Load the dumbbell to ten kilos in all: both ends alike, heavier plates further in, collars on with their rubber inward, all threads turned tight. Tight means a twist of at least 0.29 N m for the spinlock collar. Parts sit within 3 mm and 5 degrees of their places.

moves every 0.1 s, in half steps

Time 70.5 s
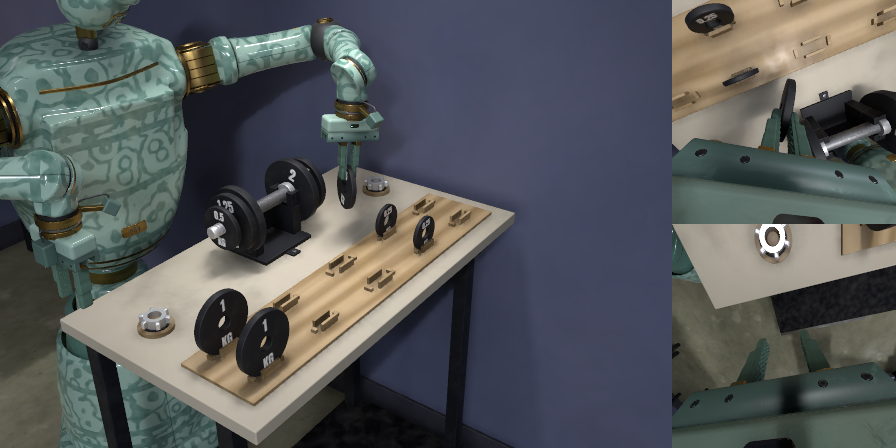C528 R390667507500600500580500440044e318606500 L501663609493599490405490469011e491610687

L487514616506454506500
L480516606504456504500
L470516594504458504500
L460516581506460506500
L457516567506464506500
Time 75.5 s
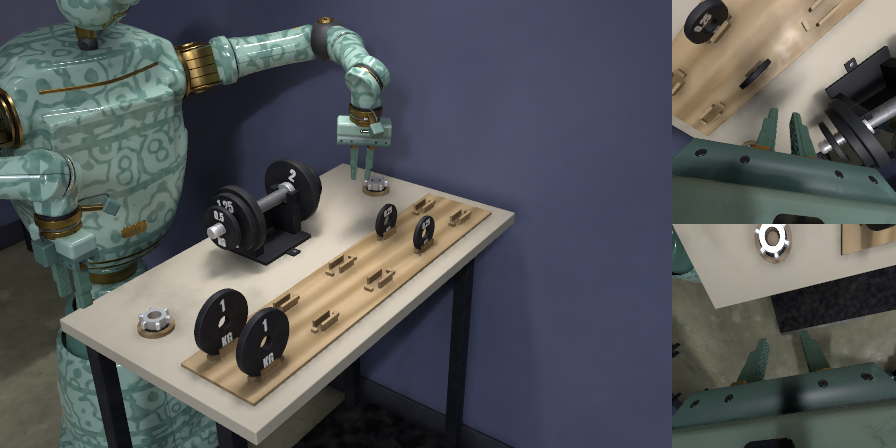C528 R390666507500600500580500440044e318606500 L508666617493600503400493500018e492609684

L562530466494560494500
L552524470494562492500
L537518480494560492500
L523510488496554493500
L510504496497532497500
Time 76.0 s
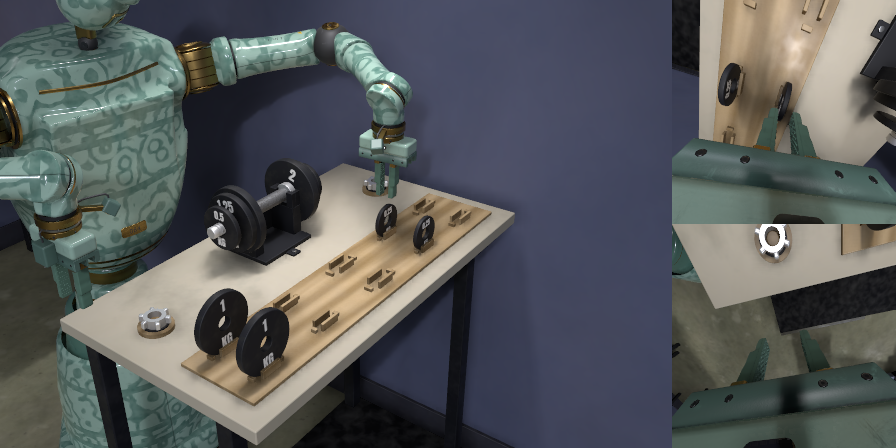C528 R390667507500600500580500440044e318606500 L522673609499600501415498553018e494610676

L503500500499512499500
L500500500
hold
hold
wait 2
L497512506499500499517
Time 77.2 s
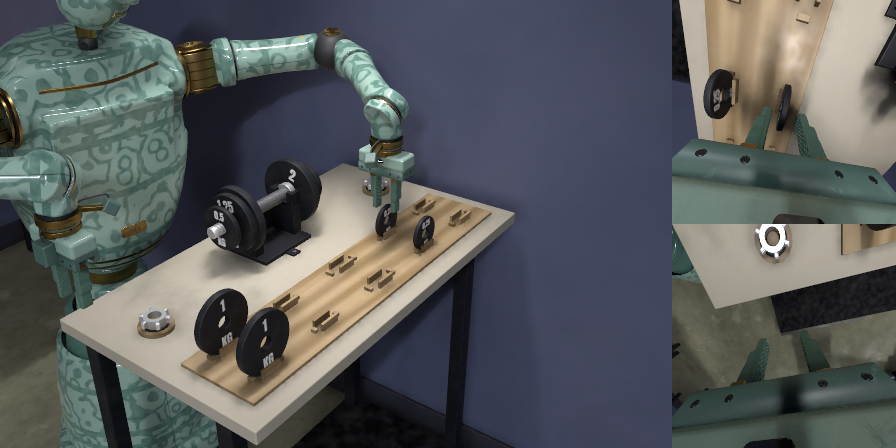C528 R390667507500600500580500440044e318606500 L522682610501600499421501562035e494613677

L500510500
L499504501
hold
hold
L500498500501500499465
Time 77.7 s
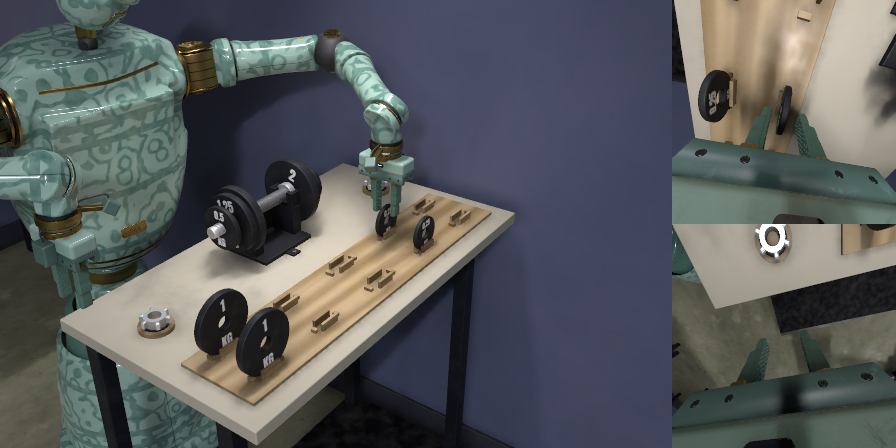C528 R390667507500600500580500440044e318606500 L522684610501600499422501562035e494614677

hold
L500498500500500500500
hold
L499498501
L499490501
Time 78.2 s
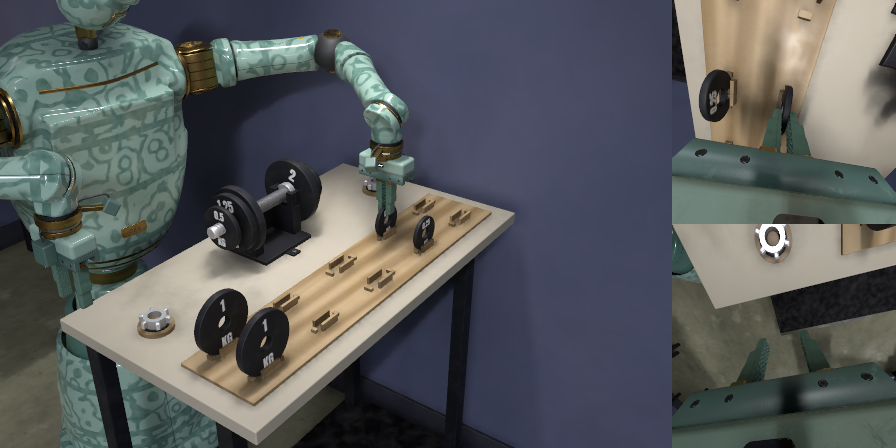C528 R390667507500600500580500440044e318606500 L522684610501600499422501562009e495614677

L499478501
L499464499
L496454496500498500500
L484454482500492500500
L469460466500484500500
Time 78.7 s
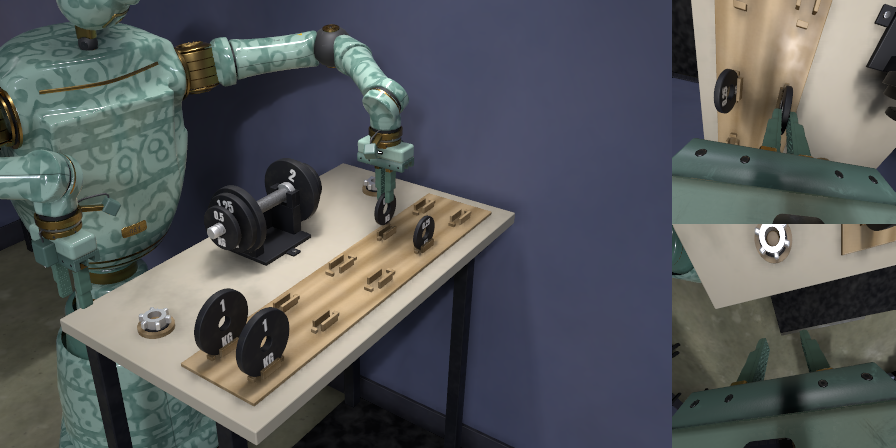C528 R390666507500600500580500440044e318606500 L521675609501600499420501560009e494611677

L451466447501474499500
L440472435500468497500e507480450
L429476424500462497500
L420478419500458497500
L412482413500452497500
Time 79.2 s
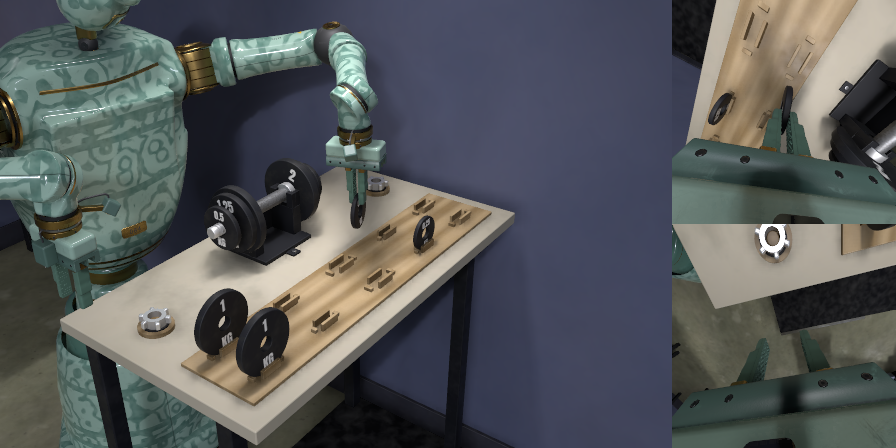C528 R390667507500600500580500440044e318606500 L504668591504600500406503533009e496607663

L406486413500450497500
L402490415500448497500
L397492416500446497500
L395494422500444497500
L393496429500444497500
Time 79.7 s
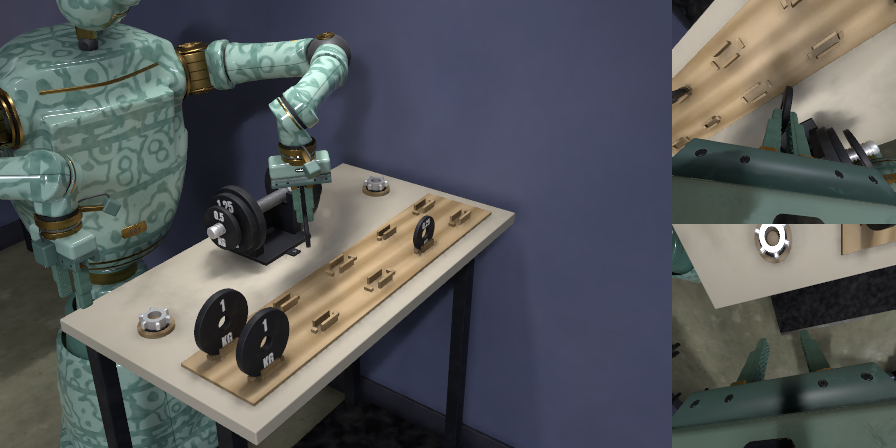C528 R390667507500600500580500440044e318606500 L477666569506600503401507485009e492607638

L391498443500446497500
L392502456501448496500
L392504473501450496500
L394506491500454497500
L401510512500458497500
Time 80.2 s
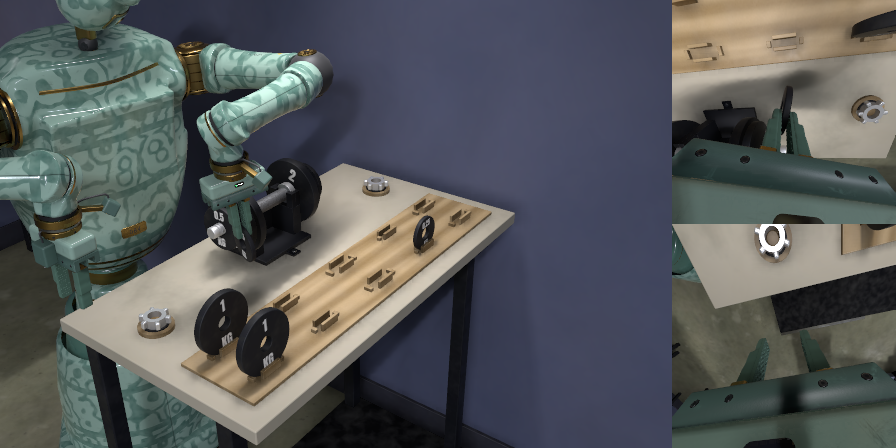C528 R390667507500600500580500440044e318606500 L451667559507599507417510445009e483610617

L410512526500462497500
L424512537501466499500
L438510543501474499500
L458506537501482499500
L475504526500490500500
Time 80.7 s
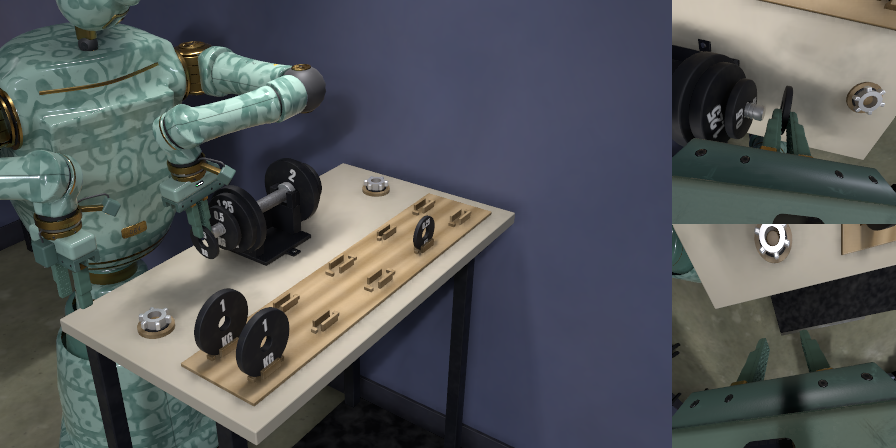C528 R390667507500600500580500440044e318606500 L430671568508599509438512423009e480615612

L489502514
L497498506500498500500
hold
hold
hold
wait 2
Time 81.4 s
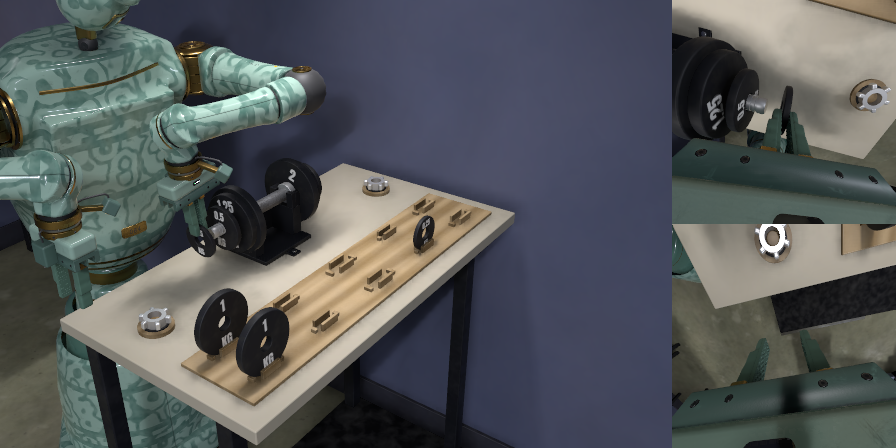C528 R390667507500600500580500440044e318606500 L429671569507599509439511421009e480616612

L509498514
L516496527500502500500
L519496530
L517496528
L517498528
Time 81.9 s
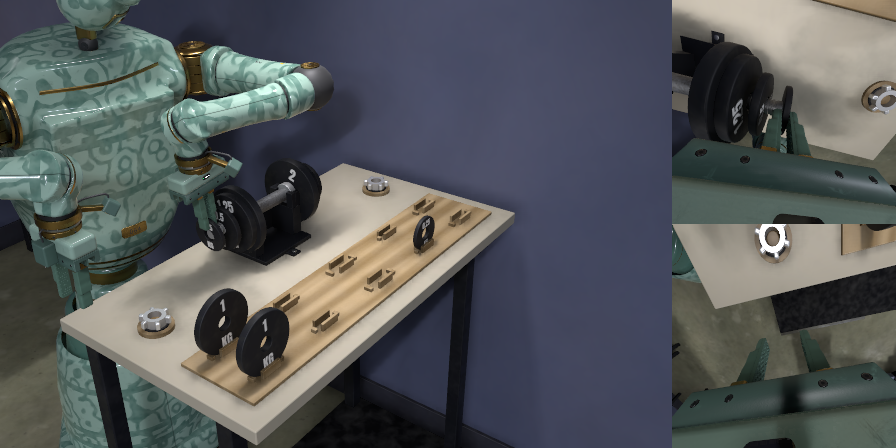C528 R390667507500600500580500440044e318606500 L433671575507599508439511422009e484616618

L520498528
L517498522
L511498517
L504498510
L501498504
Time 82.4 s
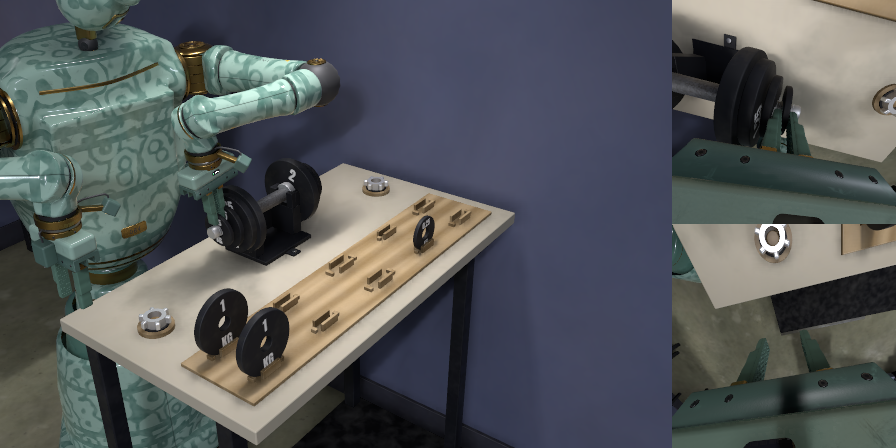C528 R390667507500600500580500440044e318606500 L436671580507599509439511422009e487615623

hold
hold
L500500503500500500510
L500500503500500500507
hold
hold
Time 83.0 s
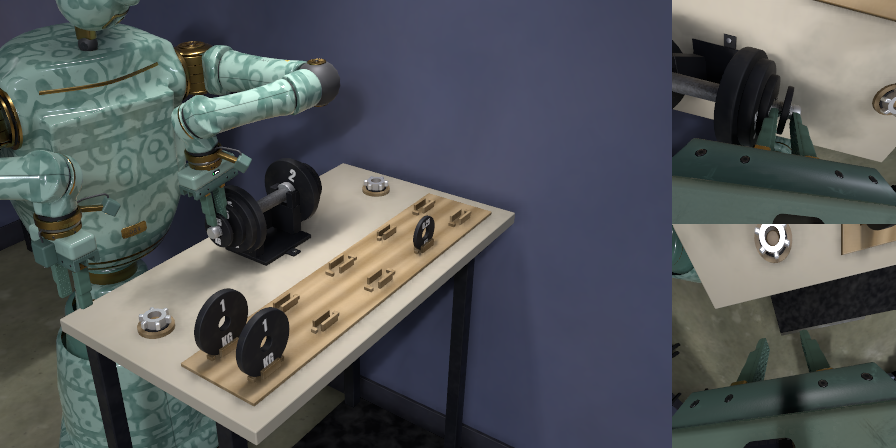C528 R390667507500600500580500440044e318606500 L436671580507599508439511422018e487615624

hold
L499498501
L500492500
L499484499
L499476499
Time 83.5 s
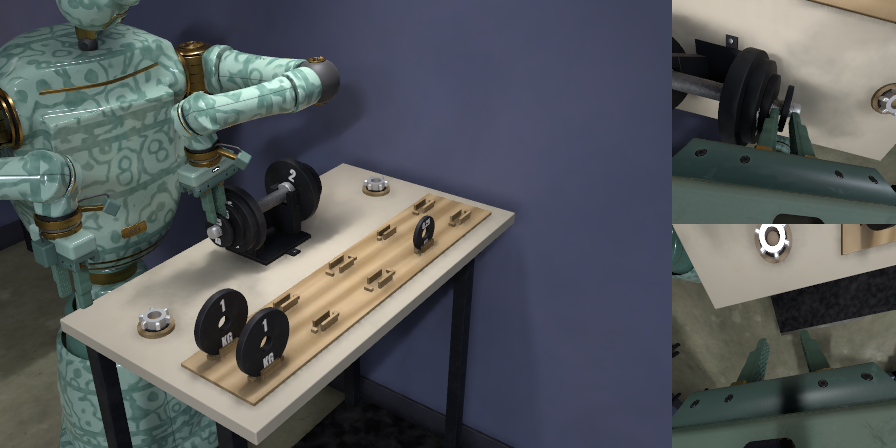C528 R390667507500600500580500440044e318606500 L436669580507599509439511422016e487614623

L497468497
L507458496500504500500e500478503
L525444494500512500500
L547440495500520503500
L564448498500528503500
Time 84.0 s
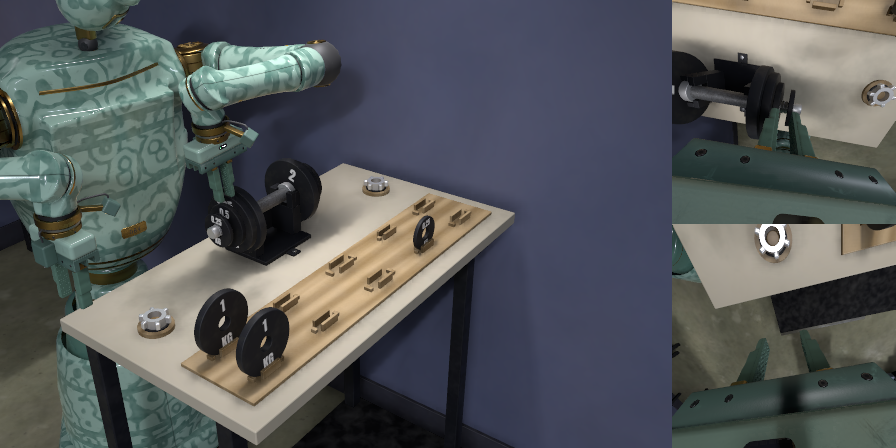C528 R390667507500600500580500440044e318606500 L443656578507599508431511429016e488606627

L579464502500534503500
L592480506500540503500
L601492512499544504500
L612502515497548503500
L618512520499550501500
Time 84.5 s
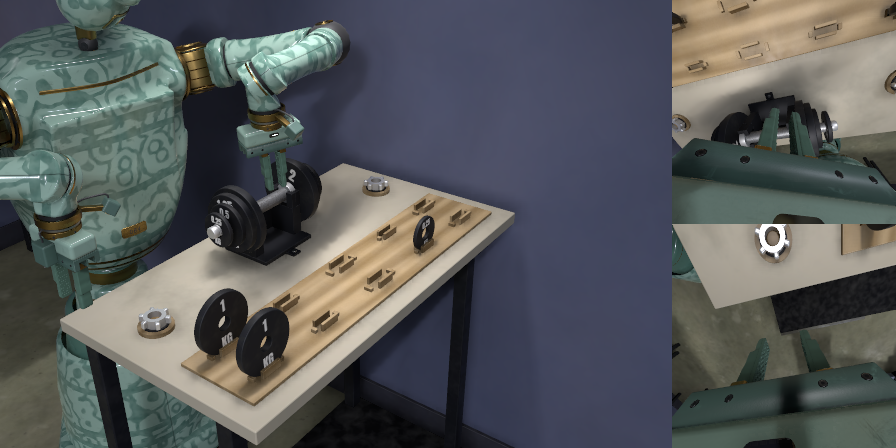C528 R390667507500600500580500440044e318607500 L470653580506600505408507461016e493601644

L623518523500552503500
L625524524500554503500
L626528526497554503500
L626534526497554503500
L623536526499552501500
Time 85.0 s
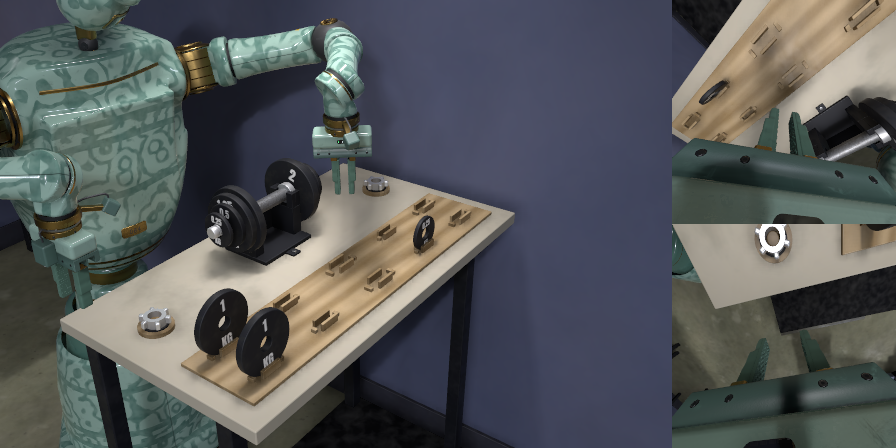C528 R390666507500600500580500440044e318607500 L503660586503600502400503508016e495603658

L620536526499552501500
L615536526499550501500
L608536525499546501500
L599534522500540500500
L585530519500536500500
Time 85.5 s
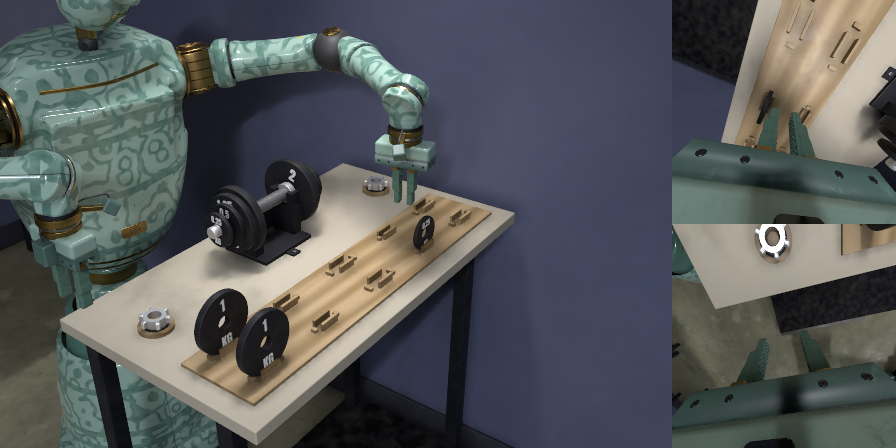C528 R390667507500600500580500440044e318607500 L532669593501600501412500547016e496608657

L571526516500532500500
L554520511500524500500
L534514505500516500500
L516506501
L504502501
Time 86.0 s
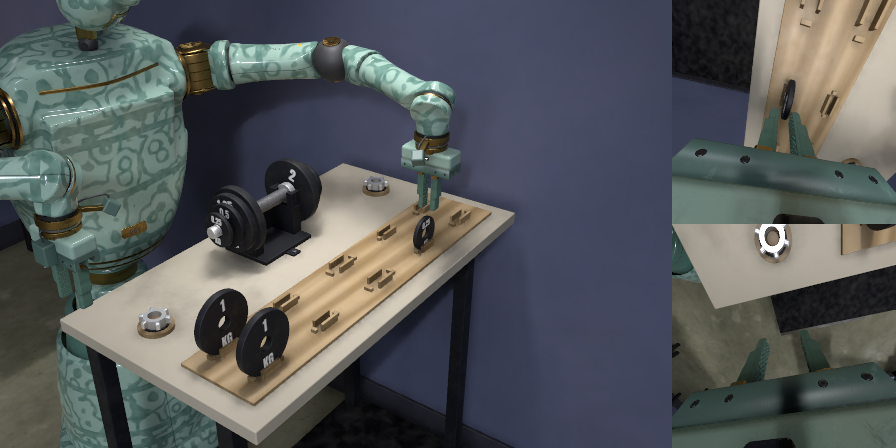C528 R390667507500600500580500440044e318606500 L542673595500600500421499561016e495611650

L500500500
hold
hold
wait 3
L493512501499502499519
L486526503499504499500
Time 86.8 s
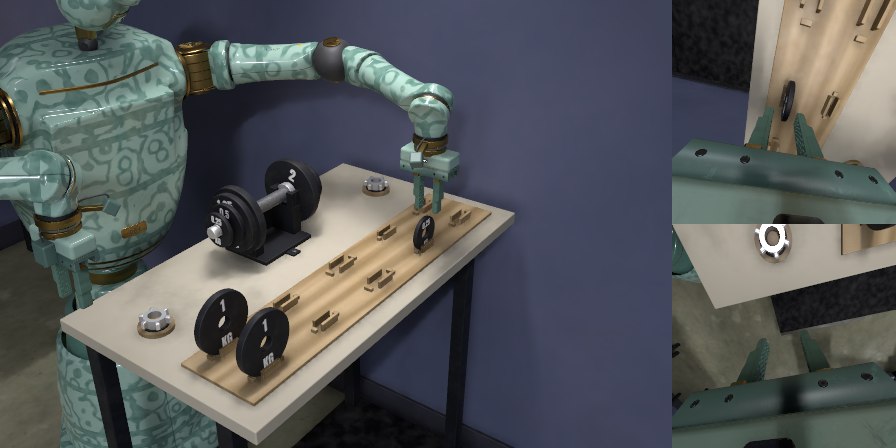C528 R390667507500600500580500440044e318606500 L541675595500600500421500561035e496612651

L487534504
L494536503
L497532500
L499522501
L499510501
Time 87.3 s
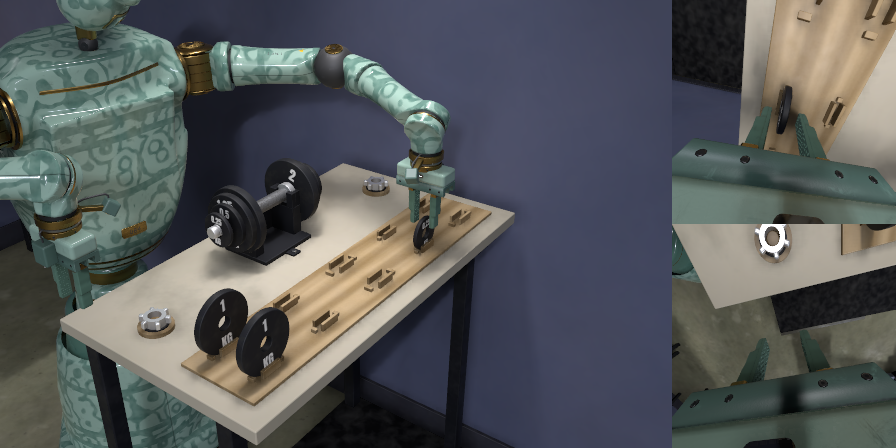C528 R390667507500600500580500440044e318607500 L540683595500600500422500562035e496616652

hold
hold
L500498500500500500465
hold
hold
hold
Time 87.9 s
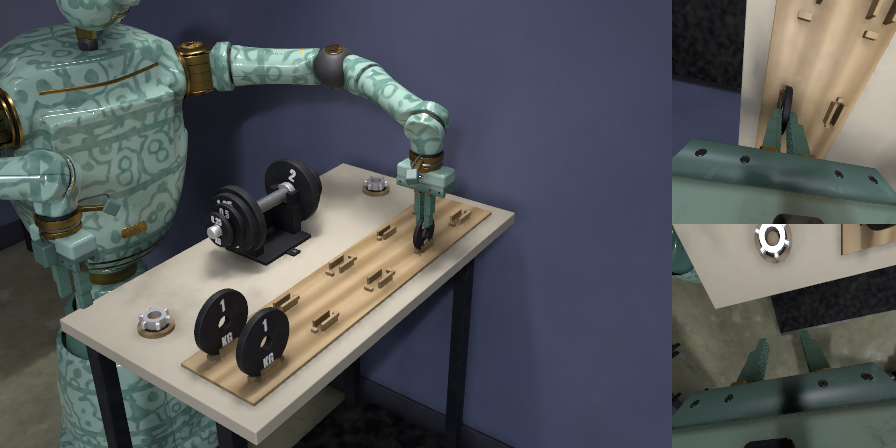C528 R390667507500600500580500440044e318606500 L540683595500600500422500562009e496616652

hold
L499490501
L499478501
L500464500
L496456501500498500500
L482456516499484501500
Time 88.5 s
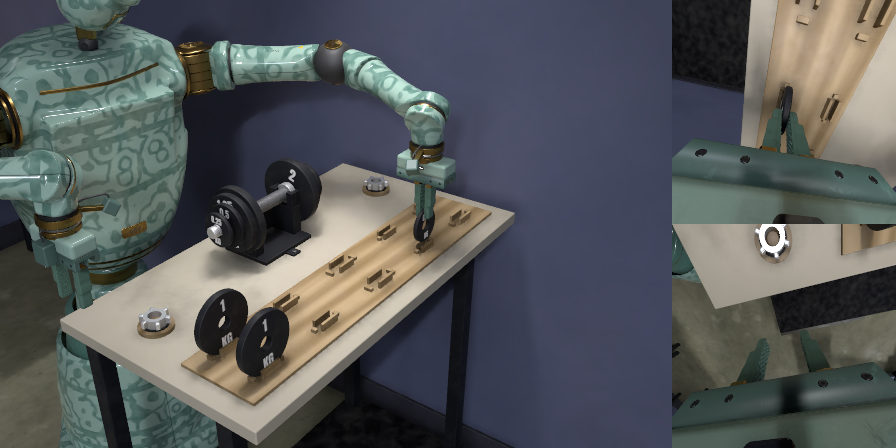C528 R390667507500600500580500440044e318606500 L540677595500600500421500562009e496613653

L464464531499466504500
L447472549499452504500
L434478559500442506500
L424486569500438506500
L417490573499438507500
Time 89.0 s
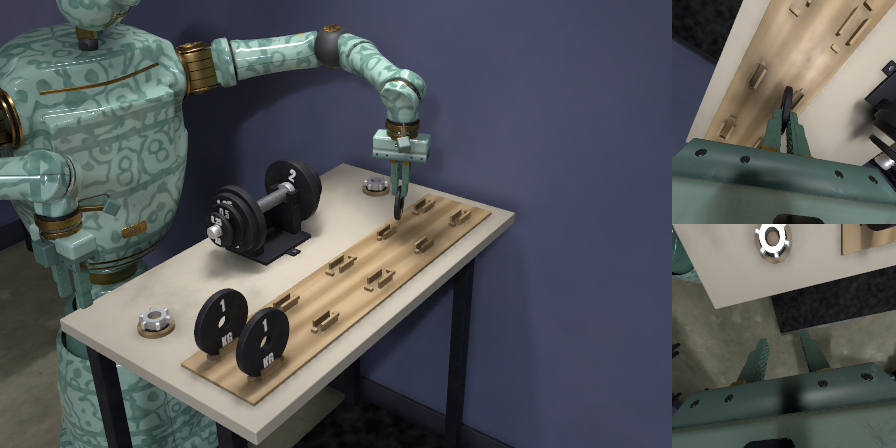C528 R390667507500600500580500440044e318607500 L526671608498600499403498523009e495610674

L412492579499438507500
L409494581500438508500
L409496581500438508500
L413498577499438507500
L417500573501436507500
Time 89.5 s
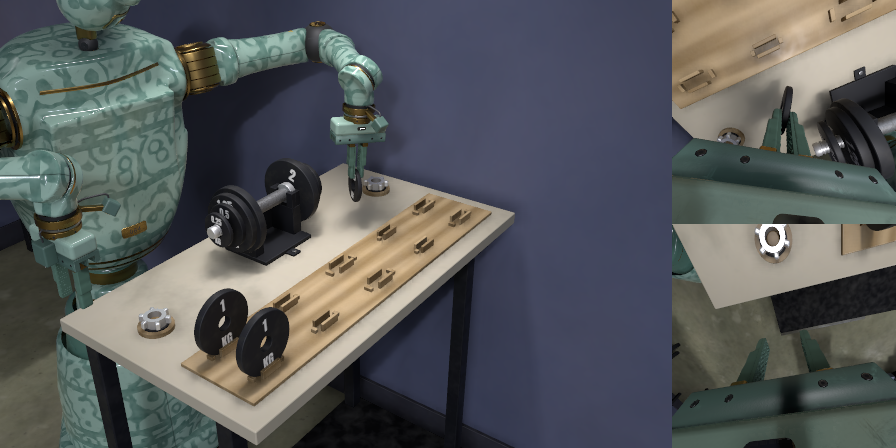C528 R390667507500600500580500440044e318607500 L504670629495600495406493467009e485615702

L424500569501438507500
L434500559500440508500
L444500549500444506500
L461500534501458504500
L478500520500472503500
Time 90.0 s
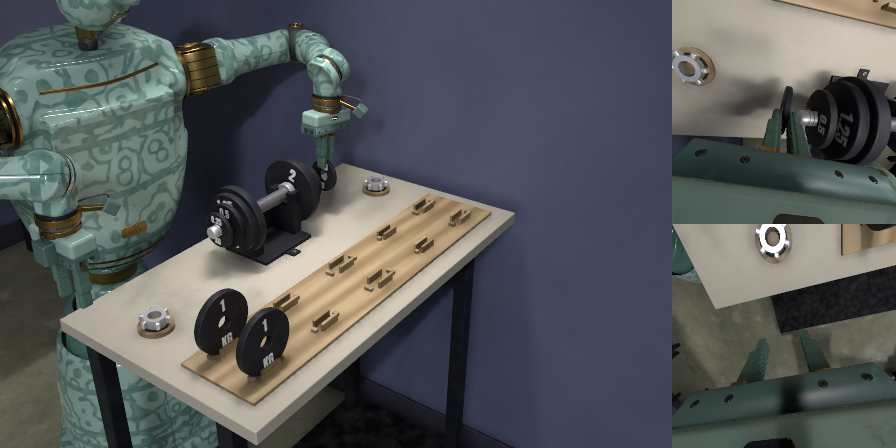C528 R390666507500600500580500440044e318607500 L489671643494599492432490427009e471620718

L489500509500486503500e486510509
hold
hold
hold
hold
hold
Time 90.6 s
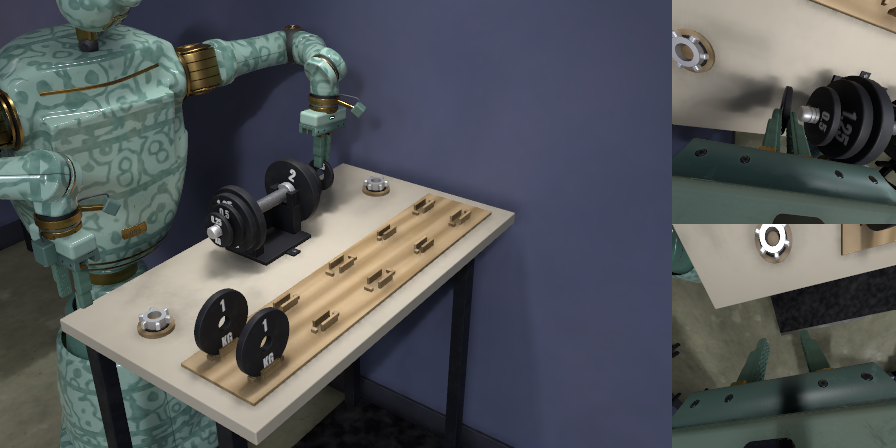C528 R390666507500600500580500440044e318607500 L487671644493599491439489422009e470621719

hold
L490496490
L481496479501500499500
L479496473
L480496475
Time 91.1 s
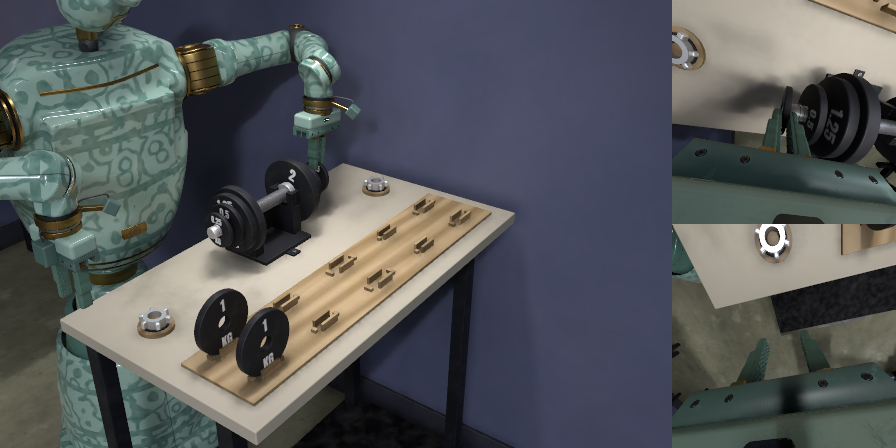C528 R390667507500600500580500440044e318607500 L484671640494599492439490421009e473620716

L480498475503500506500
L481498473509500511500
L484498476509500511500
L489498483506500508500
L494498492
